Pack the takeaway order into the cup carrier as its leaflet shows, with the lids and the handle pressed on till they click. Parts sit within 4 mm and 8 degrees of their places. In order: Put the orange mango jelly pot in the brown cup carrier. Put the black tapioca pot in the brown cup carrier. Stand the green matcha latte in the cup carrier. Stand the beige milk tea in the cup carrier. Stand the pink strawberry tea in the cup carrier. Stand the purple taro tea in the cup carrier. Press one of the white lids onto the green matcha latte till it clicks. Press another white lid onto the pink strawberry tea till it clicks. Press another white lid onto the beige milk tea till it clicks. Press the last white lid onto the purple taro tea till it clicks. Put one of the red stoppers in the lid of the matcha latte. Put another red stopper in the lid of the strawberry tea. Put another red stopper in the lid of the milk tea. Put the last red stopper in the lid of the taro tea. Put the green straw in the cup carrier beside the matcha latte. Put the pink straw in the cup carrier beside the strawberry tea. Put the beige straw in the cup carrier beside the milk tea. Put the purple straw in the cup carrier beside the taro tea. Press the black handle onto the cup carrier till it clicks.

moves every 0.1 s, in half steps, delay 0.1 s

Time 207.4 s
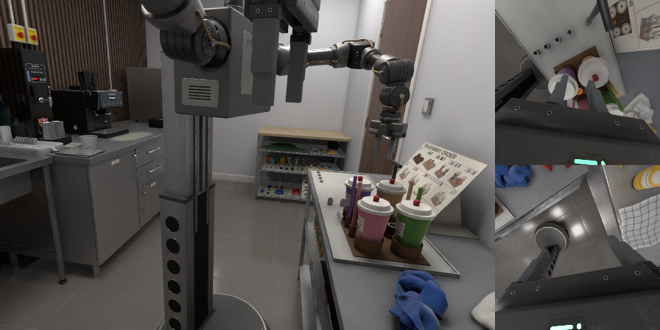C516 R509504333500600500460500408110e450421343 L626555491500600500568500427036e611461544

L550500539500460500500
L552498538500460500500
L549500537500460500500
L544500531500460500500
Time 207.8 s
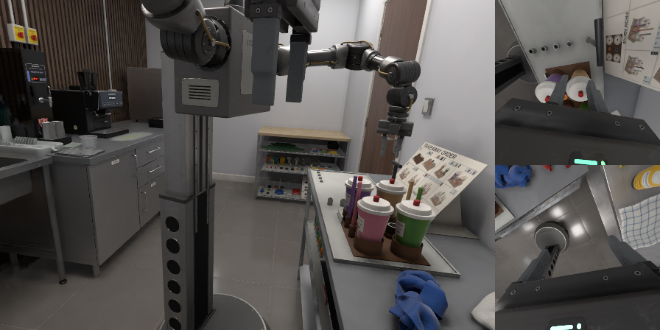C516 R510504333500600500460500408110e450421343 L638555500499600499588500453036e611462549

L538500529500460500500
L534500525502460499500
L531500524502466499500
L533504523500476500500
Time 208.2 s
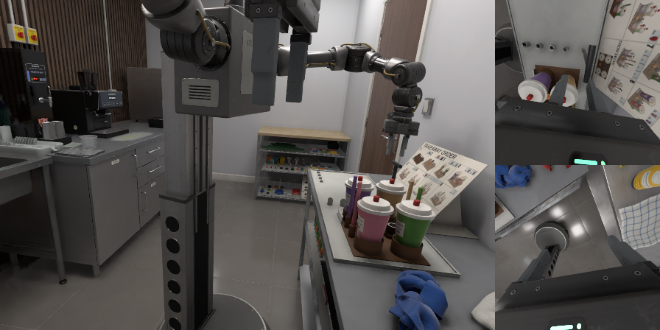C516 R510504333500600500460500408110e450421343 L645555505499600500597501476036e611464551

L530508522500486500500
L522516516
L511516508
hold
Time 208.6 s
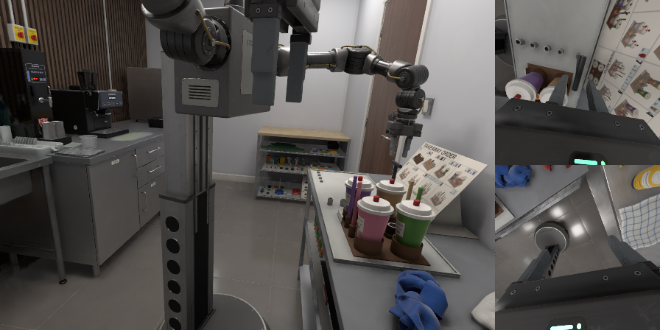C516 R510504333500600500460500408110e450421343 L650557508499600500599501485036e611466550

hold
hold
hold
hold
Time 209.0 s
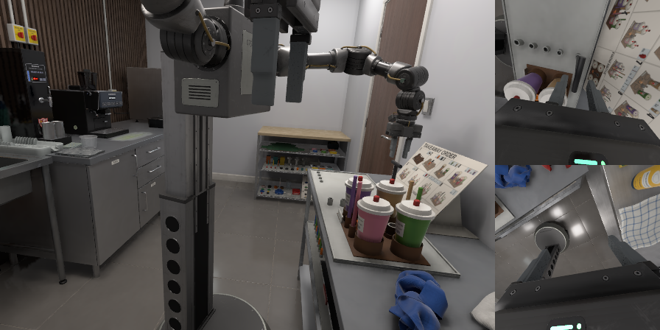C516 R509504333500600500460500408110e450421343 L650558508499600500599501485036e611467550

L501522502
L501544502
L500554500
L502550499
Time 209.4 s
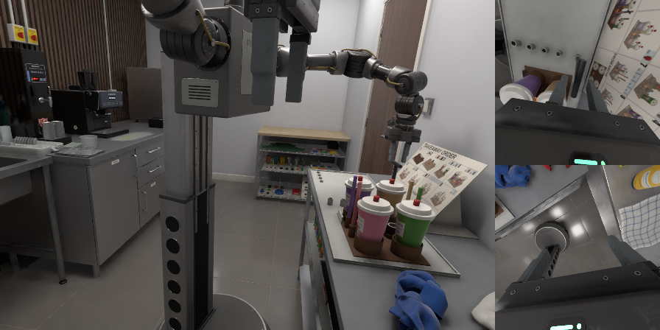C516 R509504333500600500460500408110e450421343 L650563509499600500599501485036e611469550

L502538499499500498500e501514493
L500524500499500498464e504508498
L500508500
L498504501
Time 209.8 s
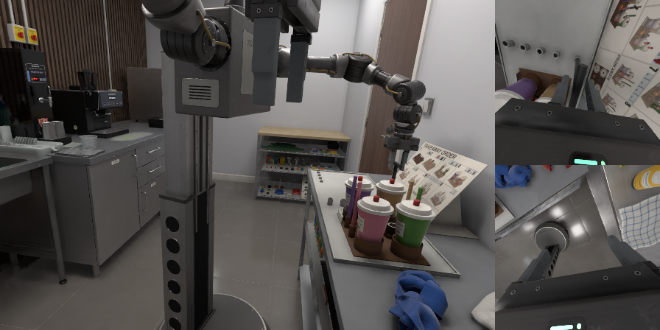C516 R510504333500600500460500408110e450421343 L650570508500600499599500485017e612474548

L500502500
hold
hold
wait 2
L500474500
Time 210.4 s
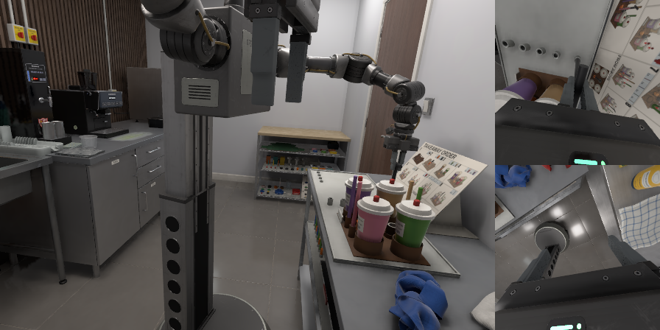C516 R509504333500600500460500408110e450421343 L650570508500600499599500485013e612474548

L499442498
L495412491500506500500
L486402482500512500500
L479398473500522500500
